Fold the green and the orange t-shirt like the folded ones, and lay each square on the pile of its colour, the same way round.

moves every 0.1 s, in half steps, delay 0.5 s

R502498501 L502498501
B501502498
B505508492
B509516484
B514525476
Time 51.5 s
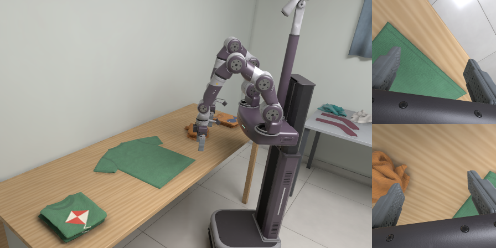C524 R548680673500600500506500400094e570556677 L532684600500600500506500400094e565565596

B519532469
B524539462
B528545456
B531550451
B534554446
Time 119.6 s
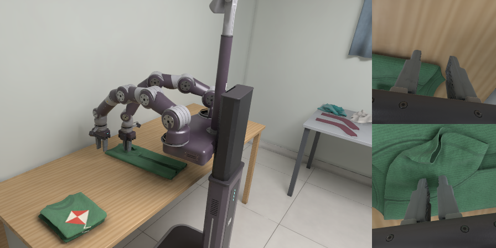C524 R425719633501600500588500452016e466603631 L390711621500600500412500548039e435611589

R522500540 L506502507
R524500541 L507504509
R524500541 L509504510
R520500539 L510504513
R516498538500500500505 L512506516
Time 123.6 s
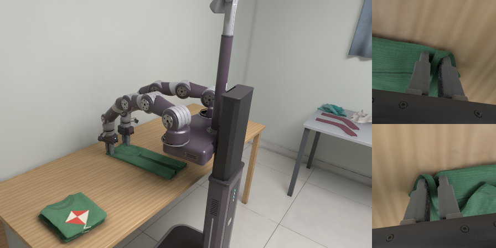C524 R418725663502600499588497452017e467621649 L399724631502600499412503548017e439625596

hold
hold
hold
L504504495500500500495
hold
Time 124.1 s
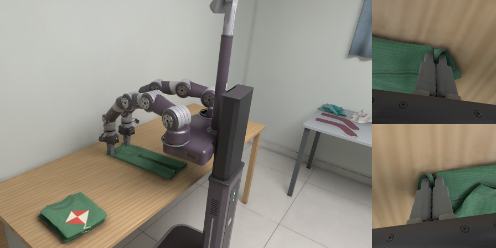C524 R419725662502600499588498452006e467619649 L401724630502600499412502548006e440623596

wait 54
R505494498 L506496496
R508486497 L507486494500498500500
R508472497502500501495 L507472494501498503500
R508458497503500503500 L507460494
R509452495 L509452495501500503500
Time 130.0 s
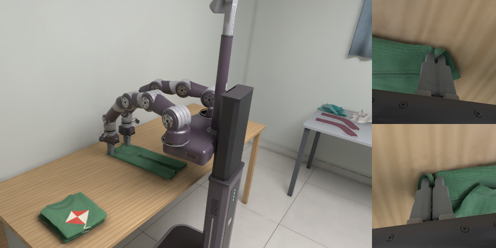C524 R419725662502600499588498452006e467619649 L401724630502600499412502548003e440622596

R511452494 L511452494
R517452492500500500500 L515452491
R520450489 L520452489
R526448485 L526448485
R534444482 L535446480
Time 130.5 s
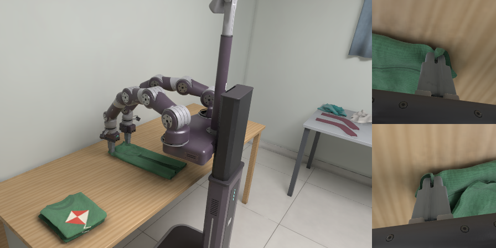C524 R421718662500600500588500452003e467612648 L402718630501600500412501548003e441615595

R540442478 L540442478
R545442476 L543440477
R545444476 L543444475
R543448477 L543448477
R538454477 L538454477
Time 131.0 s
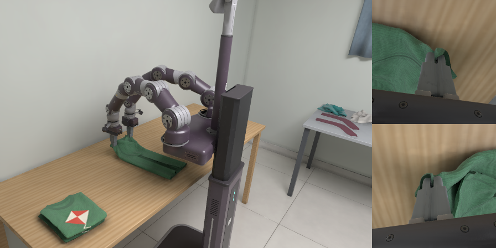C524 R425706659500600500588500452003e470598647 L407706627500600500412500548003e444601594

R535460480 L532460481
R526472485 L525470487
R517482492 L517480492
R508490497 L509490495
hold
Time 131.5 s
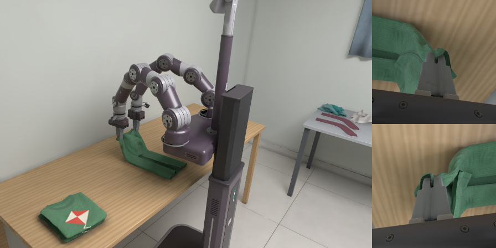C524 R436692654499600500588501452003e478581643 L418691621500600500412499548003e451584589

hold
hold
hold
hold
B499500500
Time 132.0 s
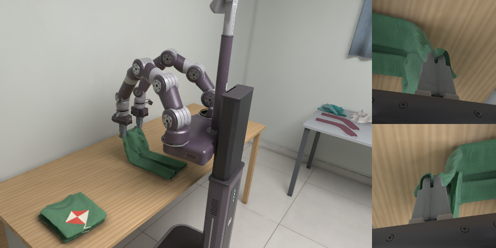C524 R441686651500600500588500452003e482573641 L422686619500600500412500548003e455577586

B493500500
B480500500
B466500500
B453500500
B444500500
R503498497 B438500500
B437500500
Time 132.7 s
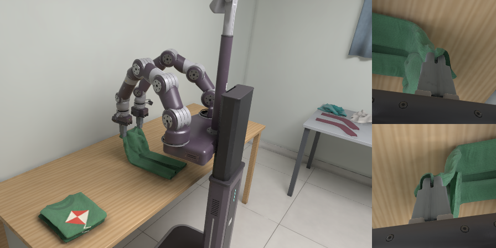C524 R441686651500600500588500452003e483573641 L423686619500600500412501548003e456577586

B439500500
B445499500
B455499500
B467500500
B481500500
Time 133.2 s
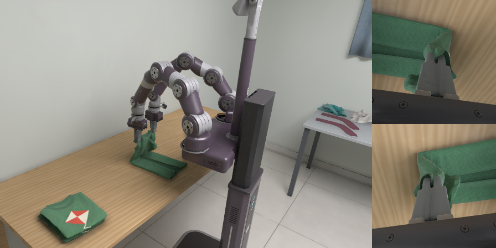C524 R466686637500600500588500452003e505573629 L448686605500600500412500548003e478576574

hold
hold
hold
hold
hold
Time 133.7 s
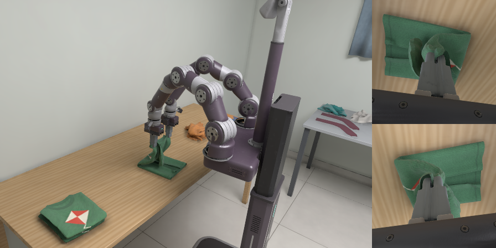C524 R488686626500600500588500452003e528574616 L470686593500600500412500548003e501577562

hold
hold
L500500500
hold
hold
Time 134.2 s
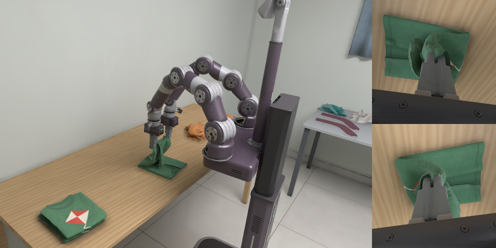C524 R487687626500600500588499452003e529574616 L469686594500600500412501548003e502577561

hold
hold
hold
hold
hold
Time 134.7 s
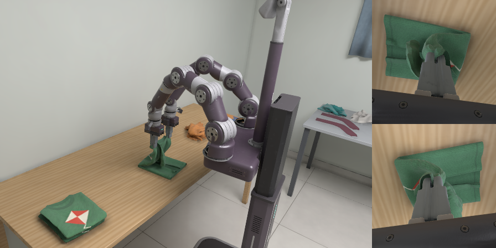C524 R487686626500600500588500452003e529574616 L469686593500600500412500548003e502577561

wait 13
R506502496500500504500 L506502496503500503500
R514506493503500508500 L514506493506500507500
R523510488503500512500 L523512488509500508500
R528514486504500517500 L526516485512500512500
R529520484505500519500 L529520484514500513500
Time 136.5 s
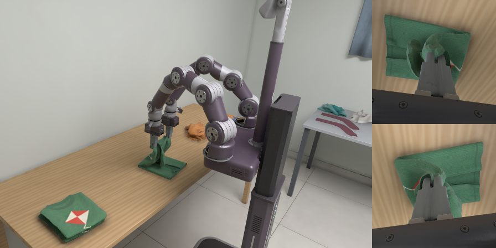C524 R487686626500600500588500452003e529574616 L469686593500600500412500548003e502577561

R529524484505500519500 L529522484516500513500
R528526486503500519500 L527526483516500513500
R525528487503500519500 L526530485514500513500
R525534487503500519500 L527534488514500513500
R526536485502500520500 L525536487513500515500
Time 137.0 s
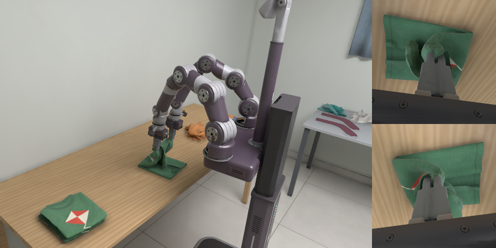C524 R492689623490599502587510452003e532572615 L474689591493599507413490547003e505575559

R524538484502500520500 L523536486516500513500
R521536487504500521500 L521536487516500513500
R517536490505500519500 L519536491516500513500
R515534491503500519500 L517536490514500513500
R514534493503500519500 L514534493514500513500
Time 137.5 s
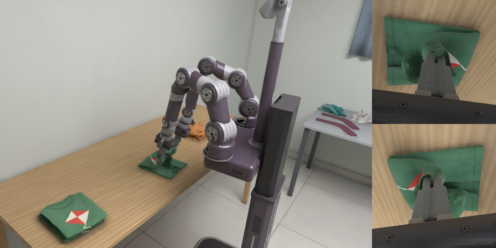C524 R498698620473596505584526453003e532574613 L480698587481596520415474545003e508576558

R514534493503500519500 L514534493514500513500
R514530493503500519500 L512530492515500511500
R511526494501500518500 L511528494513500510500e488546512
R506524496502500516500 L509524495511500509500
R506522496503500514500 L506522496510500511500
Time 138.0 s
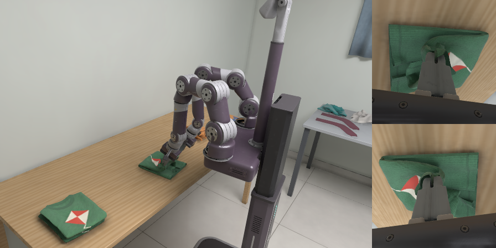C524 R503706617459591507579540453003e528584613 L485706585471591531418460541003e508586559

R506520496503500514500 L506518496510500511500
R506516496503500514500 L505516498511500509500
R505512498501500512500 L503512497508500506500
R505508498501500507500 L503508497507500505500
R500502500500500504500
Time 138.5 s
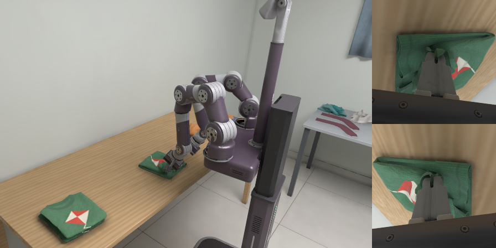C524 R505715616444582509571553454003e525598613 L487715584462583542423447535003e507597562

R503500499
L501500498
hold
hold
hold
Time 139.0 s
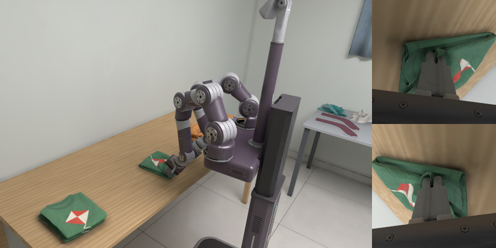C524 R506719616437577510566560455003e525608612 L488719583457577548427440532003e507606563

R500498500
hold
hold
R500500500
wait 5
R500498500500500500511 L502500501500500500512
hold
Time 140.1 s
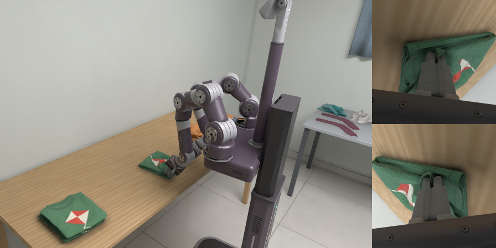C524 R506719616436577510566560455003e525608613 L488719583457576548427439531003e507606563

hold
R503498499 L501498498
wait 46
R503498499500500500512 L500498500500500500512
R503496499 L500496500
R503496497e493500501 L503496497
R506500496499500497500 L509498495498500499500
R512502492498500495500 L517502492495500496500
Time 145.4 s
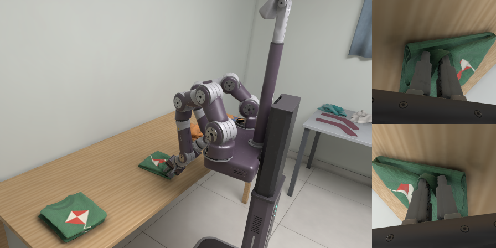C524 R506719616436577510566560455014e525608613 L488719583457577548427439531015e507606563

R523504488497498492500 L523506488494500493500
R528504486498498490500 L525504487493502491500
R528504486497500488500 L528504486491502490500
R526502485497500488500 L527502483491500490500
R526500485497500488500 L526500485493500491500
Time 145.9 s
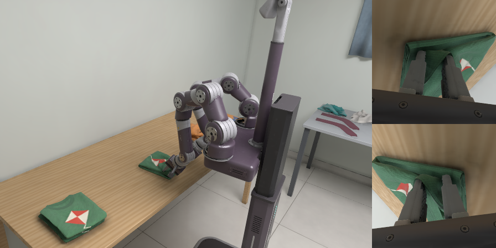C524 R507718615437577510566560455026e524608613 L489718583457577548427440532027e507606563

R527500483496498489500 L528498486493500491500
R529500484496498489500 L528498486491502492500
R528498486497500488500 L526498485491502492500
R523498486497500486500 L523500486491500490500
R519492486496500483500 L521492487490500489500
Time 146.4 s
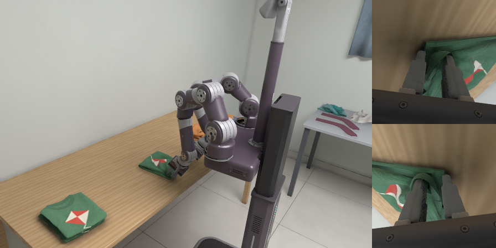C524 R513720612444583507572552454026e524606611 L495720579464583542422448536027e508604564

R517480490496500483500 L517480490486500487500
R517466492497500481503 L517466492484500487503
R514452493498500480500 L516452494484500487500
R511450494498500480500 L511448494485500489500
R509458495498500484500 L509458495489500491500
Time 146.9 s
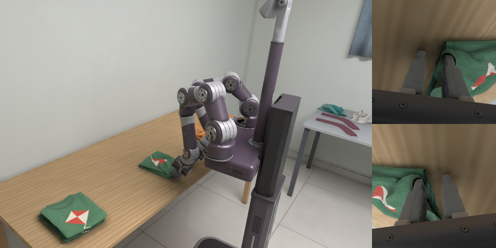C524 R520720608454589504577542453026e524603608 L501720576471589536419457540027e510601565

R506472496500500489500 L505472498492500494500
R503486499500498496500
hold
hold
hold
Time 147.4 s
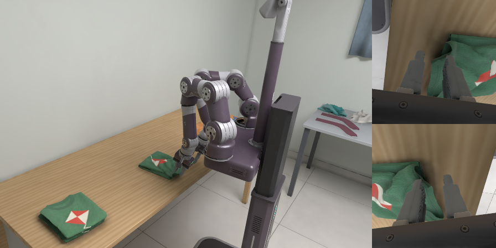C524 R523711606469595502583528452029e527588606 L505711574482595524415472544030e513587563

hold
R496498498500504500508 L497498497
R492498499498510499515 L492498494498500499503
R482496501495516498500 L480496491
R473494501493522495507 L471494487496500500500
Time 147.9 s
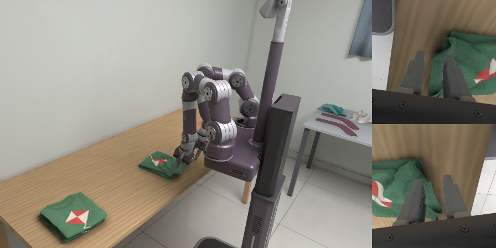C524 R524707606474597501585524453029e529583606 L506707574484597521414476545030e514582563

R464492502493528495500 L462494483493500501500
R460490502493534495506 L455494483493500501500
R460490502492536494500 L452492479494500499500
R458492501492536494506 L450492480492500499500
R460492502493536495500 L448492479492500499500
R460492502493536495506 L446492479492500499503
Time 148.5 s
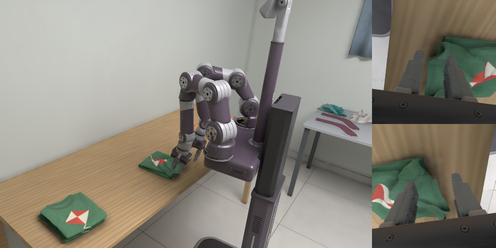C524 R520707606476597501580520443051e529581606 L502707572485597519414477546033e511582560

R460492502493536495500 L445492476492500499500
R460494502493538495506 L442490477492502499500
R462494503493538495500 L439490475493502497500
R463494504494536493506e494502504 L435490474493500497500e459500480
R463494504496536494500 L431490472493500495500e461504474
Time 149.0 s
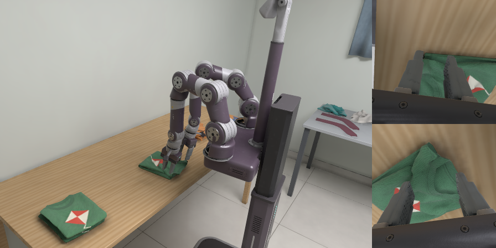C524 R509705607482598502558512420063e528579605 L489705567486598513414481547033e503580554

R466498503496536494500 L428490471494500493500
R471502501496536494500 L430490471496500494500
R473502501495536496504 L433488473495500496503
R473506501497536497500 L439490475495502496500
R473510501498538495500 L442492477495502496500
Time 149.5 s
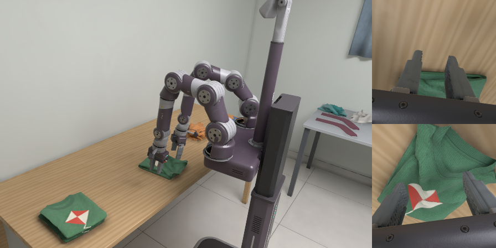C524 R498704608487599500529504404081e526580606 L473703561489599507414487549036e495579548

R473512501498538495500 L448492479495500496500
R475514502498536495505 L453492482497500497500
R477516503497534497500 L463492486497500497500
R480518502499532497500 L473494488499500497500
R482518501499528497500 L482496492
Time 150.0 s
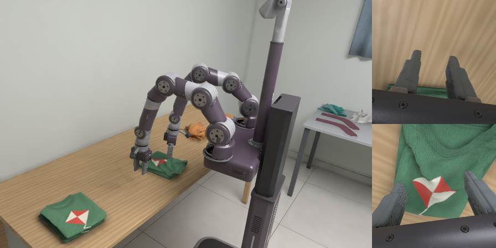C524 R490705608493600501496500400085e523583606 L455701554495600503414494550039e487582541

R487518501499522497504 L489496495500500500500
R490518502499516497500 L495496498
R495518502500510500500 L500498500
R498520499
R503522499
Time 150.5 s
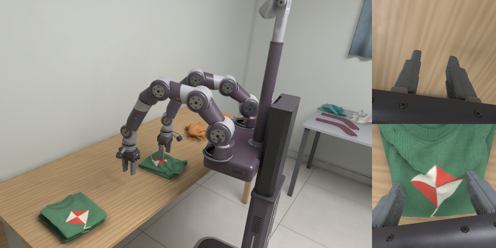C524 R483709609498600500464500407090e519590606 L443700550500600500414499551039e482585538

R502524501500500500500
R502528501
R502526501
R504524502
R502516501
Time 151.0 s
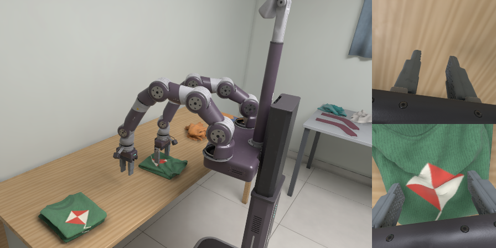C524 R480714609500600500452500412094e516597606 L441700549500600501414500551039e481586537

R503512499
hold
hold
hold
hold
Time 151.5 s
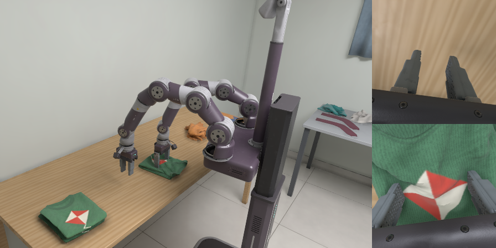C524 R480721609500600500452500412094e514603606 L441700549500600501414500551039e481586537

hold
hold
L504496502
hold
hold
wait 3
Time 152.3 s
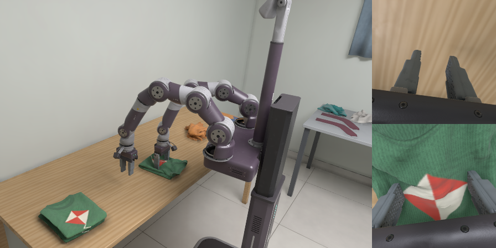C524 R480723608500600500452500412094e514604606 L441700549500600501414500551039e481586537

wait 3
R504502502
hold
R502502501500494500500
R502502501500486500500
R504502502500480500500
R504502500500476500500
R504502500502472501500
R504502500503468499500
R504502500501466498500
R504502502500466500500
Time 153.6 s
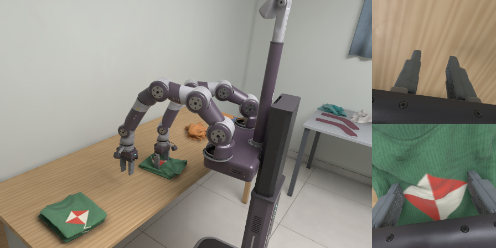C524 R480723609500600500456500410094e514604606 L442700549500600501414500551039e481586537

R504502502500464500500
R504502502500464500500
R504502500501464498500
R504502500503464499500
R502502501502464501500
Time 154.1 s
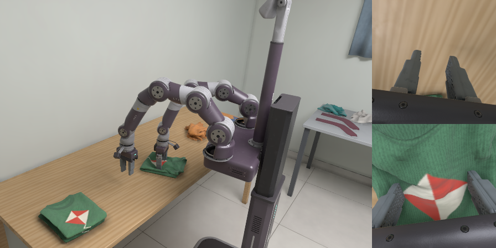C524 R480723608500600500480500402094e514604606 L442700549500600501414500551039e481586537

R504502502500464500500
R504502502500466500500
R504502502502468501500
R504502500502470501500
R504502500500472500500
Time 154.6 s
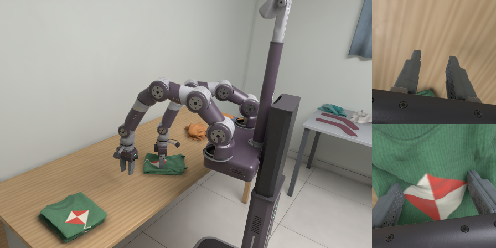C524 R480723608500600500511500401094e514604606 L442700549500600501414500551039e481586537

R504502502500474500500
R504502502502478501500
hold
hold
R502502501500498500500
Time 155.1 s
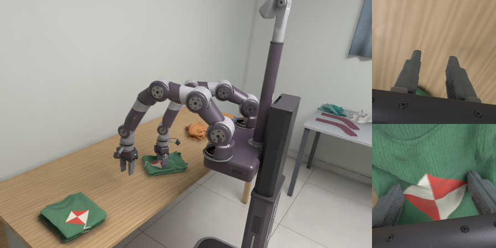C524 R480723609500600500539500408094e514604606 L442700549500600501414500551039e481586537

hold
hold
hold
hold
hold
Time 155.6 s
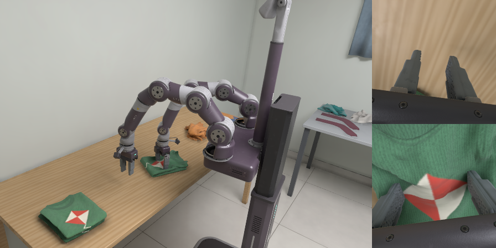C524 R480723608500600500552500414094e514604606 L442700549500600501414500551039e481586537

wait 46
R504502500502492501500
R506502501502484501500
R506502501500480500500
R506502501500478500500
R507502499500476500500
R509502500502474501500
R509502500502470501500
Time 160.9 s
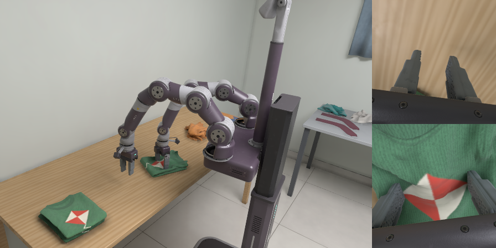C524 R480723608500600500555500416094e514604606 L442700549500600501414500551039e481586537

R509502500500468500500
R510502498500468500500
R512502499500468500500
R512502499502466501500
R509502500502464501500
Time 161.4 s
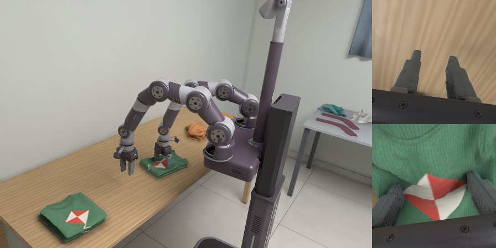C524 R481723608500600500569500427094e514604606 L442700549500600501414500551039e481586537

R509502500500464500500
R510502498500464500500
R512502499500462500500
R510502498500462500500
R509502500500462500500
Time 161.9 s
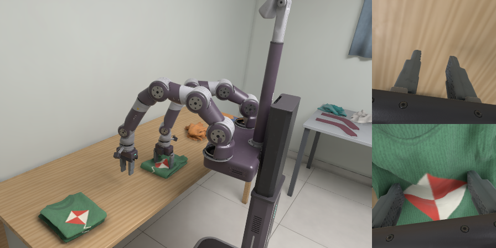C524 R483723607500600500588500453094e515603606 L442700549500600501414500551039e481586537

R509502500500462500500
R512502499499462502500
R512502499501462503500
R512502499502460501500
R510502498500462500500
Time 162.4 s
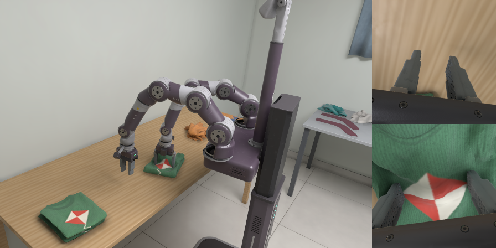C524 R484723607500600500598500480094e515603605 L442700549500600501414500551039e481586537

R510502498500462500500
R509502500500462500500
R509502500500464500500
R509502500499464502500
R510502498499464502500
